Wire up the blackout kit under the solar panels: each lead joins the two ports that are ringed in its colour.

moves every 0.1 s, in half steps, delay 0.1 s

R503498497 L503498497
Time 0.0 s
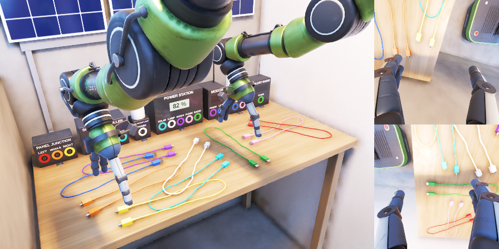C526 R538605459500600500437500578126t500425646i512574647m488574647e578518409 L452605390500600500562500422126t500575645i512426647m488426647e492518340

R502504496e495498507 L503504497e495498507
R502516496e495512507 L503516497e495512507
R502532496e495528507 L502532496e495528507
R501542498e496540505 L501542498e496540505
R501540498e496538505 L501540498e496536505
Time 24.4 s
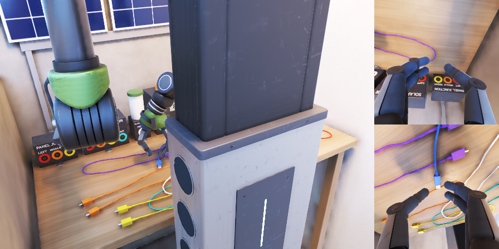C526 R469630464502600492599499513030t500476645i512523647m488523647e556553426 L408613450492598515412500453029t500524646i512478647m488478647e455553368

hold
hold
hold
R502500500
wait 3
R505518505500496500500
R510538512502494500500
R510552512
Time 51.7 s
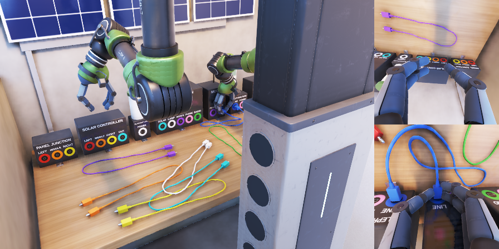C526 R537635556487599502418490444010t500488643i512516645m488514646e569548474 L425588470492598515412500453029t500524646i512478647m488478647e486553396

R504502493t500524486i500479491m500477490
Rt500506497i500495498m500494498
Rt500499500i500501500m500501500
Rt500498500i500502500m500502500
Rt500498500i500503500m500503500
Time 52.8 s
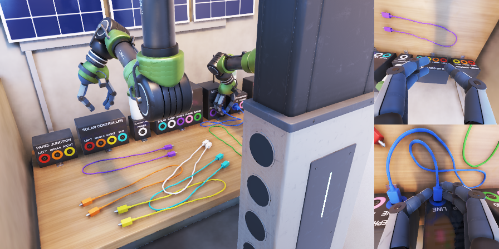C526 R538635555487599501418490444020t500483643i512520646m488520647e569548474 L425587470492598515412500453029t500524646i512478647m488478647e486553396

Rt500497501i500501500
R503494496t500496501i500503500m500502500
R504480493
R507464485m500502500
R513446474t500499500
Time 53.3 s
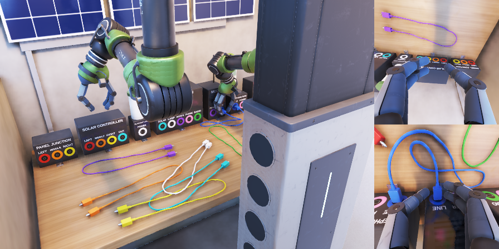C526 R538634555487599501418490444029t500477646i512523647m488522647e570549473 L425587470492598515412500453029t500524646i512478647m488478647e486553396

R523434458
R535430438
R543430419
R550434406
R550438404
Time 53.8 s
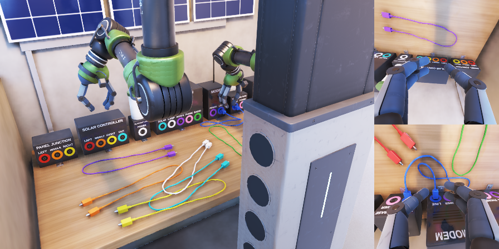C526 R544621545487599502418490444030t500476646i512523647m488523647e576552461 L425587470492598515412500453029t500524646i512478647m488478647e486553396

R547444412
R540452423
R533462439
R523472456
R515484475
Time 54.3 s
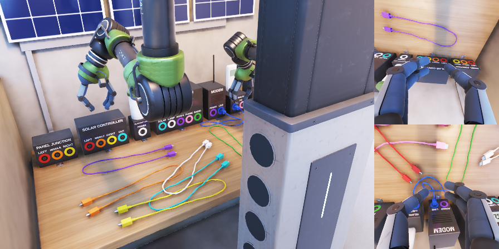C526 R552611529487599502418490444030t500476646i512523647m488523647e586553444 L425587470492598515412500453029t500524646i512478647m488478647e486553396

hold
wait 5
R501498496
hold
hold
hold
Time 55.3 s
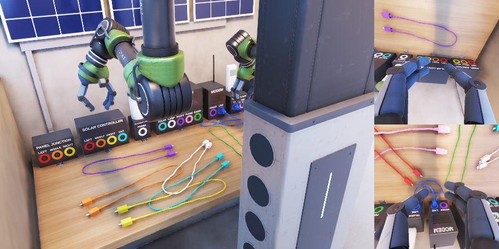C526 R553610527487599501418490444030t500476646i512523647m488523647e587553441 L425587470492598515412500453029t500524646i512478647m488478647e486553396

R500502498 L500502498
R500512498e500514502 L500512498e500514502
R500530498e500530502 L500530498e500530502
R502548498e500546502 L500548498e500546500
R502558498e500554502 L500558498e500554500
R502558498e500556502 L502558498e500556500
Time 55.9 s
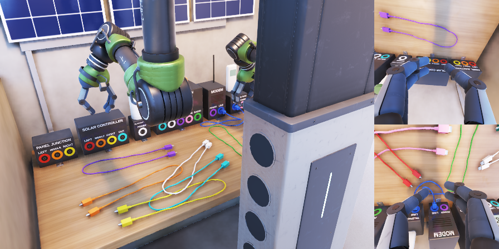C526 R553614527487599501418490444030t500476646i512523647m488523647e588556441 L425591470492598515412500453029t500524646i512478647m488478647e486557396

R500548498e500556502 L502548498e500556502
R500530498 L502530498
hold
hold
L500500498
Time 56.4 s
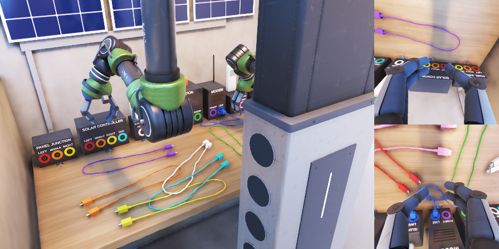C526 R553622527487599501418490444030t500476646i512523647m488523647e588566440 L425600470492598515412500453029t500524646i512478647m488478647e486566396

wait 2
R483500492
R465500483500502500500
R439502471500508500500
R418504463500516500500
R397504454500528500500
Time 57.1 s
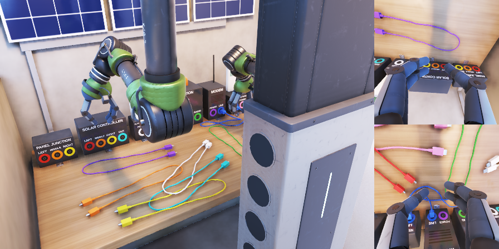C526 R549623525488599501417490445030t500476646i512523647m488523647e588566441 L425600470492598515412500453029t500524646i512478647m488478647e486566396

R382506447500538500500
R373506441502548502500
R368506438506556509500
R368506436509562524500
R372506437511568537500
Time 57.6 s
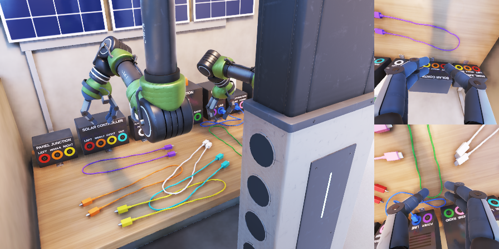C526 R526624515488599506406490468030t500476646i512523647m488523647e581566449 L425600470492598515412500453029t500524646i512478647m488478647e486566396

R380506439507576544500
R387504444499584545500
R398504451490590541500
R405504456481594533500
R412504460472596525500
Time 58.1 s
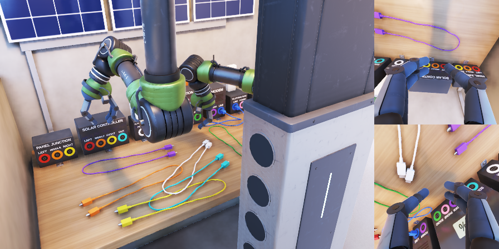C526 R501625504470593522408466517030t500476646i512523647m488523647e576566452 L425600470492598515412500453029t500524646i512478647m488478647e486566396

R416504462466598516500
R419506465463596503500
R421506467459592490500
R430510471460580477500
R439512477463566470500
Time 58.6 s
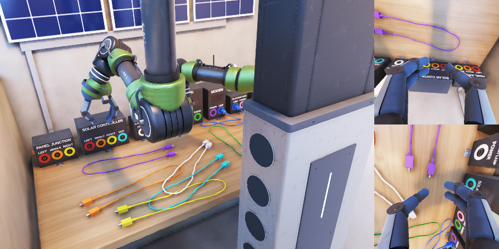C526 R484627497477595521443469576030t500476646i512523647m488523647e563563458 L425600470492598515412500453029t500524646i512478647m488478647e486566396

R457516483470544467500
R469516490476526469500
R485510493484512478500
R495504497
hold
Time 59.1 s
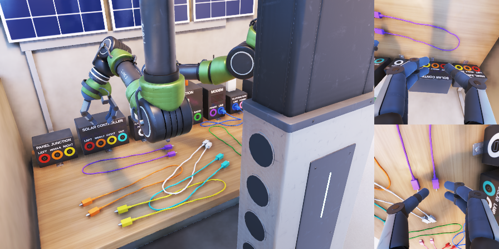C526 R475630493503600505466496594030t500476646i512523647m488523647e543554468 L425600470492598515412500453029t500524646i512478647m488478647e486566396

hold
hold
hold
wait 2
R502498500
hold
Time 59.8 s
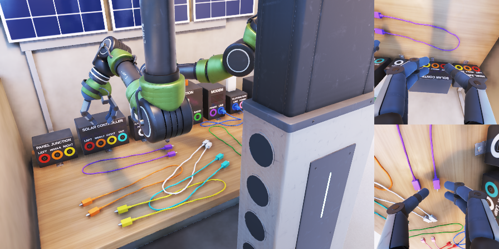C526 R475630493504600504467498594030t500476646i512523647m488523647e541553469 L425600470492598515412500453029t500524646i512478647m488478647e486566396

hold
R507520504498498498500
R509540506497496495500
R509554504497494495500
R508552502498496498500t500505500i500495500m500496500
R504542499m500495500
R504530499t500505500i500494500m500495500
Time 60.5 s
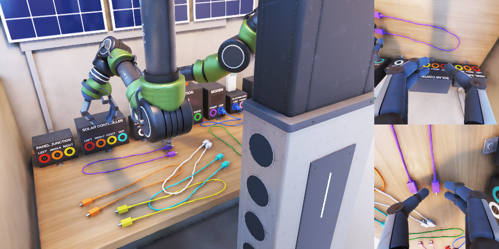C526 R476637494506600502465500594029t500477646i512522647m488522647e537550471 L425600470492598515412500453029t500524646i512478647m488478647e486566396

R502518498t500505500i500494500m500495500
Rt500505500i500494500m500495500
Rt500505500i500495500m500495500
Rt500501500i500495500m500495500
Rt500509496i500493497m500494497
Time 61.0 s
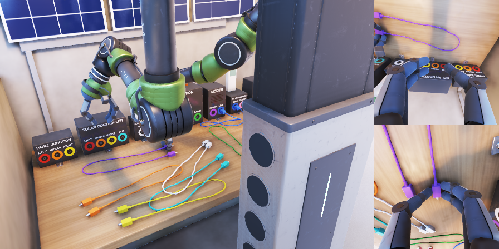C526 R476641494506600503465500593015t500484646i512515647m488516647e535548473 L425600470492598515412500453029t500524646i512478647m488478647e486566396

R502500498t500525486i500481491m500481491
R503494496t500538474i500470483m500471483
R502484498t500539471i500467481m500468481
R502468498t500537473m500467481
R504456499t500536475
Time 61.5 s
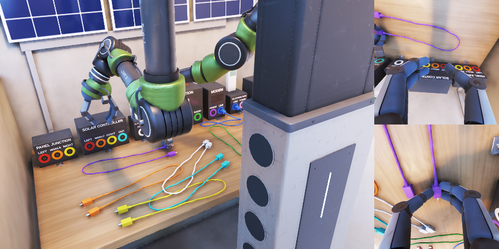C526 R476641494506600503464500593010t500488643i512514646m488514646e536549472 L425600470492598515412500453029t500524646i512478647m488478647e486566396

R504452499
R504456499
R502470498
R502484498
hold
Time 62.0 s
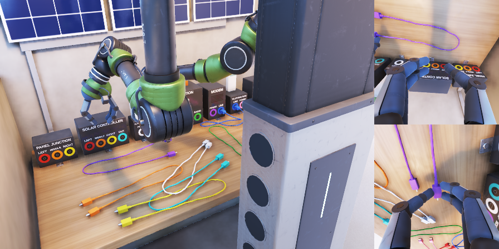C526 R476633494506600503464500593010t500488643i512514646m488514646e540552470 L425600470492598515412500453029t500524646i512478647m488478647e486566396

hold
hold
R500520500
R500542500
R500554498
R502548498t500528484i500473487m500474487
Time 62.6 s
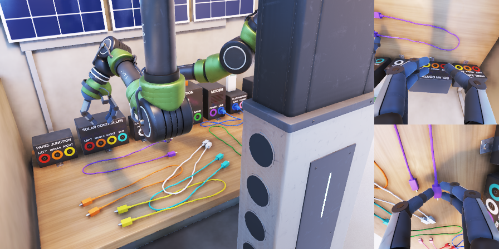C526 R476635494506600502464500593010t500488643i512514646m488515646e539551471 L425600470492598515412500453029t500524646i512478647m488478647e486566396

R502530498t500510496i500490497m500490497
R502516498t500499500i500501500m500501500
Rt500498500i500502500m500502500
Rt500498500i500503500m500503500
Rt500497500i500504500m500504500
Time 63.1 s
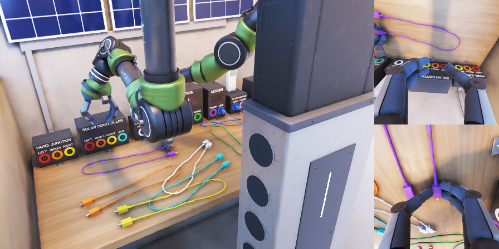C526 R476641494506600502464500593014t500485644i512516646m488516647e535548473 L425600470492598515412500453029t500524646i512478647m488478647e486566396

Ri500504500
Ri500504500
Rt500500499i500504500
hold
hold
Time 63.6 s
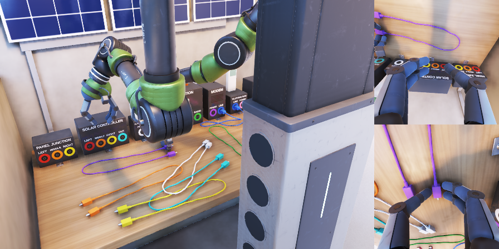C526 R476641494506600502464500593021t500482644i512519646m488520647e535548473 L425600470492598515412500453029t500524646i512478647m488478647e486566396

R500498498i500502500
R498500498t500499503i500498501m500495500
Ri500497501m500494500
Rt500501502i500496501
Rt500504500i500495500m500494499
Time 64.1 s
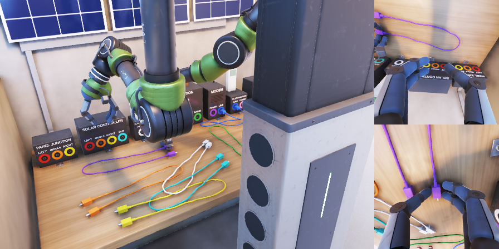C526 R475641494506600503464500593019t500482646i512519647m488516647e535548473 L425600470492598515412500453029t500524646i512478647m488478647e486566396

Rt500506500i500495500m500494500
Rt500501500i500495500m500499500
Ri500495500
Rt500510496i500494498m500492497
Rt500527486i500482492m500479490
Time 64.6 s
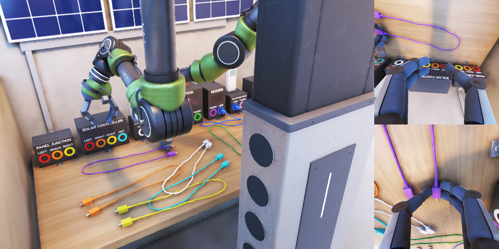C526 R475641494506600503464500593015t500483646i512515647m488514647e535548473 L425600470492598515412500453029t500524646i512478647m488478647e486566396

Rt500539474i500471484m500468482
Rt500540471i500467481m500465479
R504492499t500538473
R504482499t500536474m500464479
R502468498t500534477i500468482m500465480
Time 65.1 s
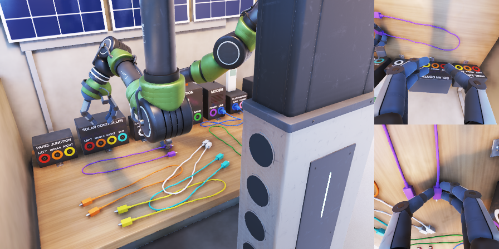C526 R475641494506600503464500593009t500488643i512515646m488514647e535548473 L425600470492598515412500453029t500524646i512478647m488478647e486566396

R502456498t500530482i500472486m500469484
R502452498t500526486i500476488m500473486
R504456499
hold
R504484499
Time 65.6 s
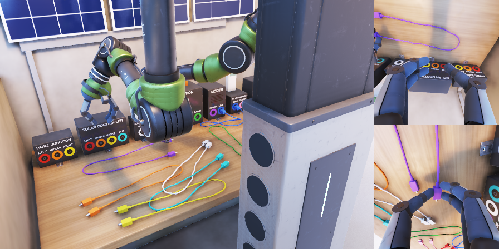C526 R475633493506600503464500593010t500488644i512515646m488514647e539551471 L425600470492598515412500453029t500524646i512478647m488478647e486566396

hold
hold
hold
R514494509505504507500
R529490520511506515500
R552484535518504524500
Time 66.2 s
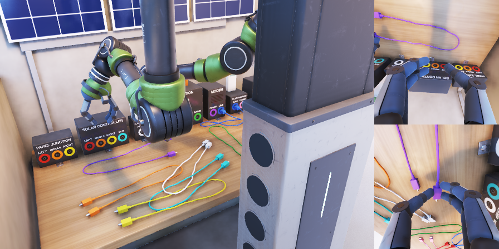C526 R476632494506600503465499594010t500488644i512515646m488514647e540552470 L425600470492598515412500453029t500524646i512478647m488478647e486566396

R572480545524496531500
R592478560530480533500
R603478566537464530500t500530482i500472485m500469483
R602482568539448520500t500533479i500469483m500466481
R595486564539436508500t500536475i500466480m500464478
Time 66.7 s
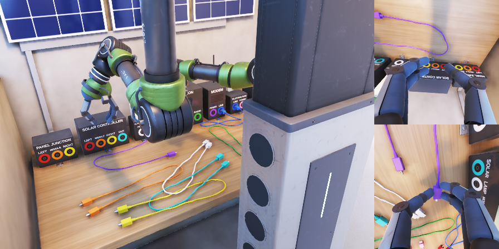C526 R489629504485597518461477589010t500488644i512515646m488514647e562562462 L425600470492598515412500453029t500524646i512478647m488478647e486566396

R586492560533428497500
R577496554528426485500t500536476
R571498551521424478500
R567500550516426471500t500536474i500469483m500465480
R566500548509426467500
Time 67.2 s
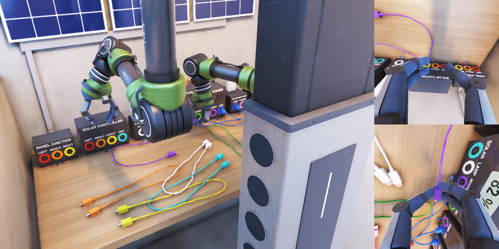C526 R506627516474592529426462555007t500489643i512512645m488513647e574565455 L425600470492598515412500453029t500524646i512478647m488478647e486566396

R564500548504428462500
R563502550494430460500
R565504552486432456500
R564506554483432462500
R564508554484432468500
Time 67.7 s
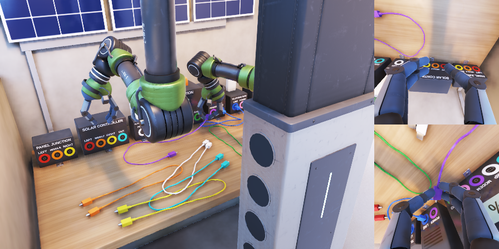C526 R519627526485597518402483510007t500489643i512513645m488514647e572565458 L425600470492598515412500453029t500524646i512478647m488478647e486566396

R559510553490428480500
R553514550496426491500
R543518548498428498500
R534520546500436500500
R518522542502452500500
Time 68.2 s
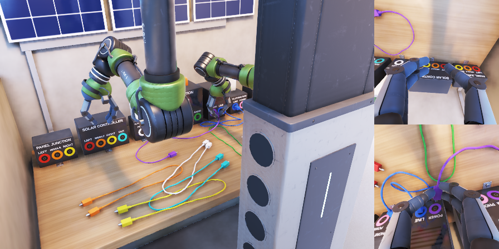C526 R530630537492600506407495463007t500489643i512513645m488514647e573564461 L425600470492598515412500453029t500524646i512478647m488478647e486566396

R505522538502468500500
R499516526502482500500
Rt500532479i500473486m500468483
Rt500527484i500478489m500472486
Rt500526485i500479490m500474487
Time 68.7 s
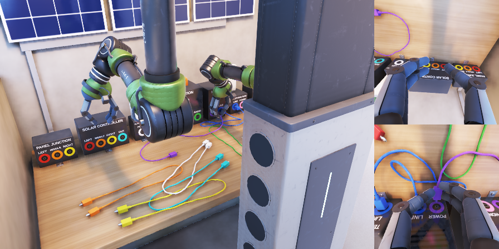C526 R532634544491600504418495442007t500489643i512513646m488514647e573564462 L425600470492598515412500453029t500524646i512478647m488478647e486566396

hold
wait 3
R500500498
hold
hold
R500500500500500502500
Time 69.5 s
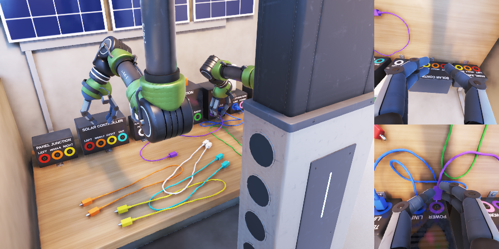C526 R532634544491600505419495442008t500489643i512513646m488514647e573564462 L425600470492598515412500453029t500524646i512478647m488478647e486566396

R497500504497498505500
R496500509494498511500
R497500514491498513500
R497500516491498513500
R495500515493496513500
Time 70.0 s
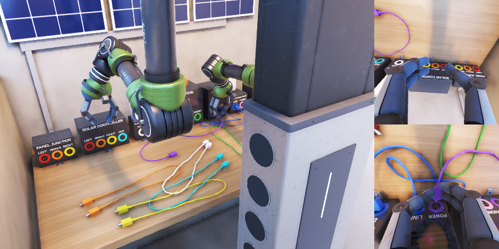C526 R531634545486599501419489442008t500489643i512513646m488514647e573564463 L425600470492598515412500453029t500524646i512478647m488478647e486566396

R495500513
R496500511
R494498511500500502500
R493498513
R493498513
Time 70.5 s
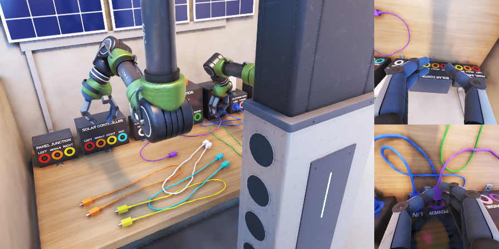C526 R530635548481598498421484441008t500489643i512513646m488514647e572563466 L425600470492598515412500453029t500524646i512478647m488478647e486566396

R493498513
R493496515t500528483i500477488m500471485
R492496519t500531480i500474486m500468483
R491496523t500534476i500470483m500466480
R489494524t500535475i500469483m500464479
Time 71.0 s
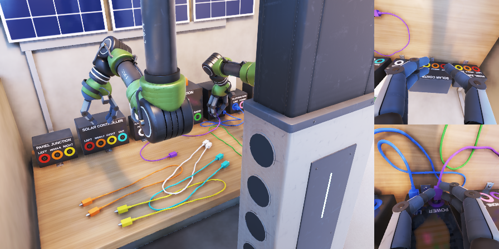C526 R529635549482598497421484441007t500490643i512514646m488514647e570562468 L425600469492598516412500453029t500524646i512478647m488478647e486566396

R489494526
R486492530
R485492534
R482492537
R479492541
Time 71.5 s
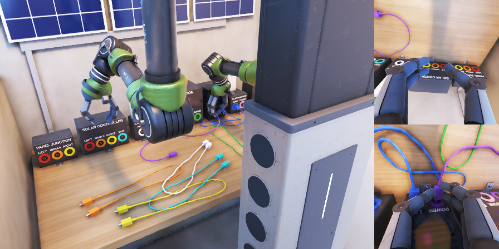C526 R529635550483598496421484441007t500491642i512515646m488515647e569562470 L426600469492598516412500453029t500524646i512478647m488478647e486566396

R479492545
R500506498498500500500
hold
hold
hold
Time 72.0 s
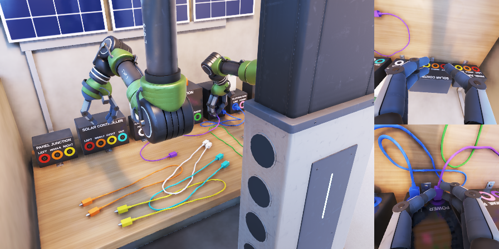C526 R528635551483598496421483441007t500491641i512514646m488515648e569562471 L425600469492598516412500453029t500524646i512478647m488478647e486566396

hold
R498504502
R500504498
R504504493
R505504487
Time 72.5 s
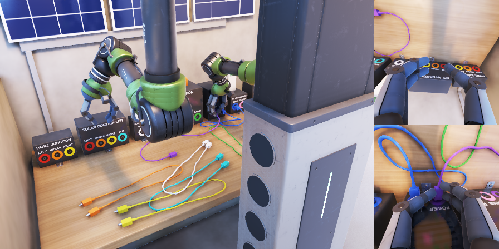C526 R528635550483598496421483441007t500491641i512514646m488515648e569562471 L425600470492598515412500453029t500524646i512478647m488478647e486566396

hold
hold
hold
R501498496500500500500
hold
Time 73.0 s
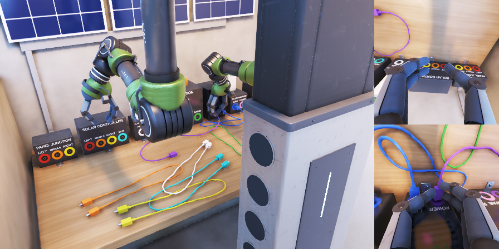C526 R528635550482598496421483441007t500491642i512514646m488515648e570562470 L425600470492598515412500453029t500524646i512478647m488478647e486566396

hold
R503498496
R500498498
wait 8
R504502493t500532479i500470484m500465480 L516506501
R507504487t500519490i500481491m500477488 L534514503500502500500
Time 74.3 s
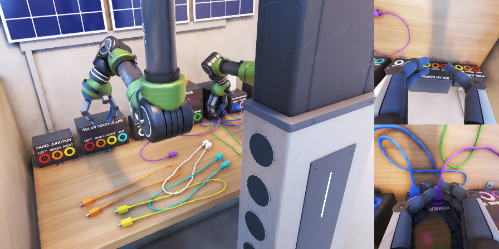C526 R528635550482598496421483441007t500491642i512514646m488515648e570562470 L425600470492598515412500453029t500524646i512478647m488478647e486566396

Rt500499501i500498499m500496497 L558526508500512500500
R507506487t500488504i500507501m500505499 L577536512498522500500
Rt500487504i500508501m500506499 L597544516498540500500
R506500491t500488503 L611550517496556499500
R507488493t500486502i500506500m500505500 L617554518496574497500
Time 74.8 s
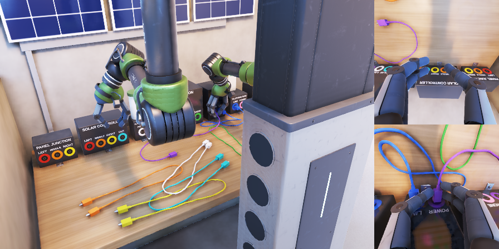C526 R529635549482598496421483441017t500485644i512518646m488518647e570562469 L436606472493599515408499462029t500524646i512478647m488478647e488566391

R514474491500502498500t500486502i500503500 L616554520495586497500
R528456485502504498500t500487501 L610552521494592499500
R545442479507508495500t500490501 L602548519496594499500
R571440472511512494500 L594544517496596501500
R590444467516516493500t500502500 L587540514496596501500
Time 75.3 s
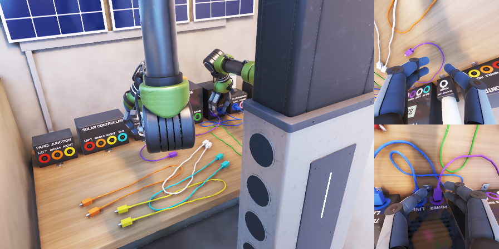C526 R532630547484599498420485442036t500470646i512523646m488523647e573564465 L459616476502599512401500517029t500524646i512478647m488478647e489565381

R605452464518516493500t500507499 L579538512495598503500
R612456464516516491500 L573538511495596503500
R615460464514514493500 L561536510498588502500
R613460466512512492500t500502500 L551534510500576502500
R604464468509508494500 L537534508500558502500
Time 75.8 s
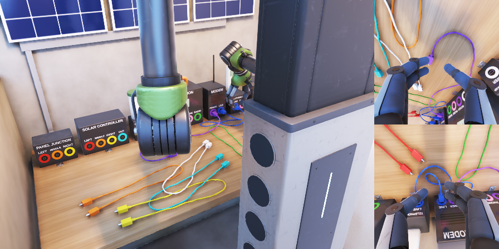C526 R552620541489599510414495449032t500475645i512523646m488523647e583566450 L475624479506600505433500574029t500524646i512478647m488478647e487564377

R592468472507506495500 L526530503500542502500
R572476476505504497500 L514522501500524500500
R555482481
R533488486
R518494493
